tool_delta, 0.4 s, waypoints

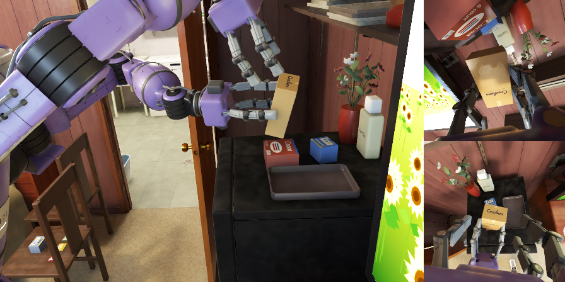R 113 146 712, 49 87 9, -31 28 -91, 101. L 120 254 743, 95 -1 -33, 31 -28 91, 68. Camera 1565, -4 41 91, 100 9 0

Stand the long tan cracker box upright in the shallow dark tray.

R500500564 L500500500500500500497
